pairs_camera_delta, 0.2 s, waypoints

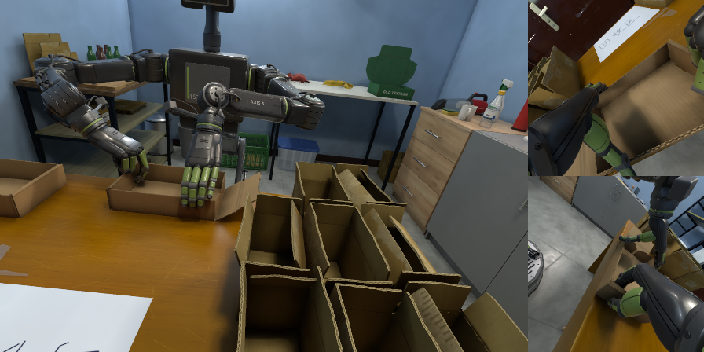R -336 4 691, -2 90 45, 100 3 -2, 3, tips 16 38 124, 23 57 123, 10 56 124, -10 43 53, -22 41 51. L -163 30 661, -11 86 50, 3 -50 87, 96, tips 15 37 106, 21 -130 107, 4 -131 109, -12 -131 104, -30 -124 85. Base. Camera 384, 11 -88 -46

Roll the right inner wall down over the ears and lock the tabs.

R: position x=-7 y=+21 z=+15 rotation rx=+2.7 ry=-0.4 rz=+2.6 grip=-3 thumb thumb_x=+4 thumb_y=+37 thumb_z=-20 index index_x=-2 index_y=-12 index_z=-5 middle middle_x=-5 middle_y=-16 middle_z=-9 ring ring_x=+0 ring_y=+0 ring_z=+3 little little_x=+1 little_y=+0 little_z=+1 | L: position x=+1 y=+4 z=+3 rotation rx=-0.4 ry=+0.4 rz=+0.0 thumb thumb_x=-1 thumb_y=-4 thumb_z=+3 index index_x=-2 index_y=+6 index_z=+4 middle middle_x=+0 middle_y=+0 middle_z=-1 ring ring_x=+0 ring_y=+0 ring_z=+0 little little_x=-1 little_y=-1 little_z=-1 | base forward=-1 left=+0 turn_left=+0.0
